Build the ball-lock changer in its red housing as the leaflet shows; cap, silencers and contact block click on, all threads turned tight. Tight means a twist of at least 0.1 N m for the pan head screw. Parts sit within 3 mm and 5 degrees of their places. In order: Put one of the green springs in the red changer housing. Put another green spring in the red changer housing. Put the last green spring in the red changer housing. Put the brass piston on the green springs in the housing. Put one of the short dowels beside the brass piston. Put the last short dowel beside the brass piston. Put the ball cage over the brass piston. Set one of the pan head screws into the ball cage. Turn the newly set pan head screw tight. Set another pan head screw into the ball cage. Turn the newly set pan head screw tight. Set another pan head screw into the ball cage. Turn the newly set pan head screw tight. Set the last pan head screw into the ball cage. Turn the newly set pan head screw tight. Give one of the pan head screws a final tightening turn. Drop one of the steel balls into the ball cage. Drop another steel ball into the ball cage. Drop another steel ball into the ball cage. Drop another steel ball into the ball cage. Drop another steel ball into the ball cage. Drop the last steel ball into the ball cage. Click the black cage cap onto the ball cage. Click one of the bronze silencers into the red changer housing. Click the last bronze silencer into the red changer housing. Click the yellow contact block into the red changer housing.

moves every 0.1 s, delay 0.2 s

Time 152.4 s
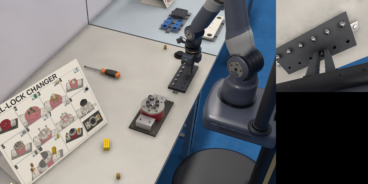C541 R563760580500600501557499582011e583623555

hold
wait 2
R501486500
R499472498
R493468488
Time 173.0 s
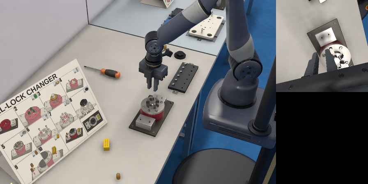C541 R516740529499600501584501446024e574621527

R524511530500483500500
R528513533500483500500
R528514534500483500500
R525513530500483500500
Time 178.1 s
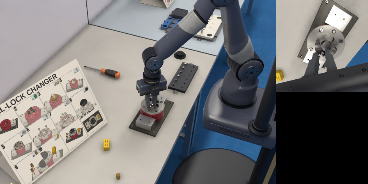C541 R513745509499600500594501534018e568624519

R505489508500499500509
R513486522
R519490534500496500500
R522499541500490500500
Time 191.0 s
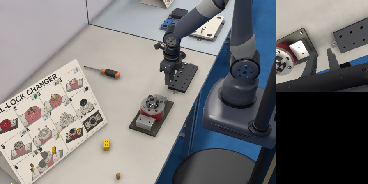C541 R536745547499600500553501584027e584618533

R523509549
R522512549501498500500
R520514546
R516516535
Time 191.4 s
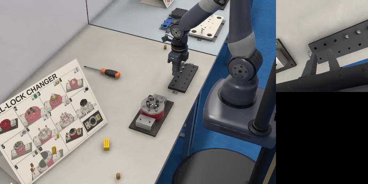C541 R546749568499600500551501586027e584619542

R510516522
R505510510501499499500
R501503503
hold
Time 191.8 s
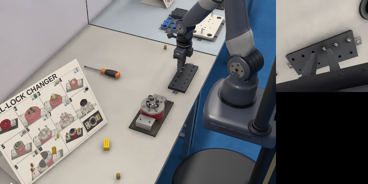C541 R553755583499600500550501587027e581623554

hold
R501510500
R501519500
R500515500500500500482
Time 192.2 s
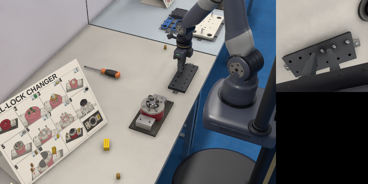C541 R553756584500600501549500587027e580623555

hold
hold
hold
hold
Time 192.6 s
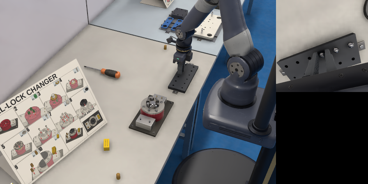C541 R553762584500600501549500587014e577626559

hold
R501500500500500501497
R501500500500500501497
R500499500500500500505
hold
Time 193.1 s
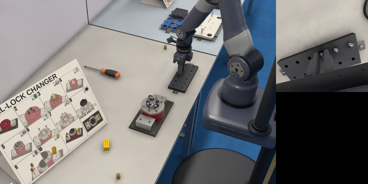C541 R553761584499600501549500587013e577626559

hold
R501500500
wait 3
R500490500
R499479498
R493472487
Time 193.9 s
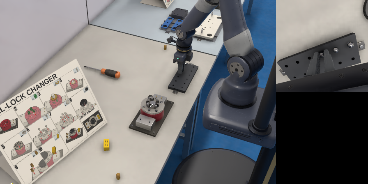C541 R553761584499600501549500587012e577626558

R485472474
R478478462
R473485455
R472490453
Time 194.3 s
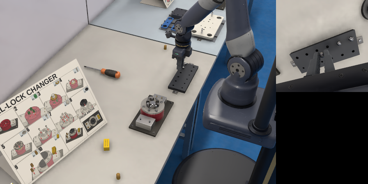C541 R549751578499600501549499587012e583621548

R471492453
R472493453
R471493452
R471493452
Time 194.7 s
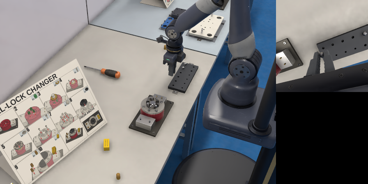C541 R537746559500600501549499587012e583619538

R471493452
R471493452
R472495453
R474503457
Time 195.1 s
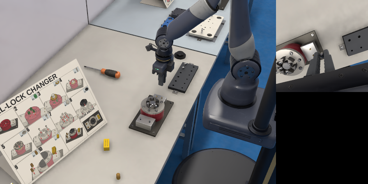C541 R525742538499600501549499587012e579619530

R478510465
R487511480
R496508494
R500504500
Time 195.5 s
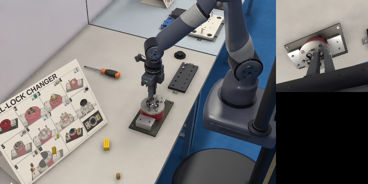C541 R514743519499600501549500587012e571622524

hold
hold
R500500501500500500510
R500500501500500500506
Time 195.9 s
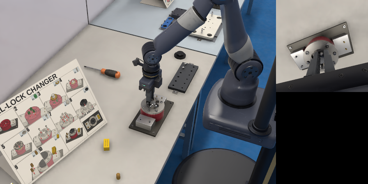C541 R512745517499600500549500587012e568623523

hold
hold
R501499500
R501496500
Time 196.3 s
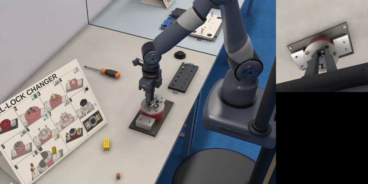C541 R512745518499600500549500587018e568623523

R503492503500500500509
R510487516
R518486531
R525493541500499500500
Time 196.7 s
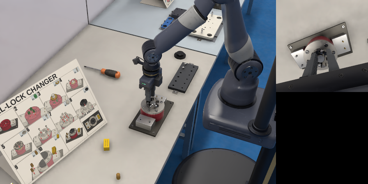C541 R513743519499600500549500587027e570623523

R528502546500498500500
R529507548500498500500
R529508549501498500500
R529508549501498500500
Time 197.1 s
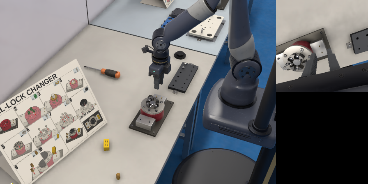C541 R524741537499600500548501588027e578619529

R529509549
R529509549501498499500
R529509549
R529509549501498500500
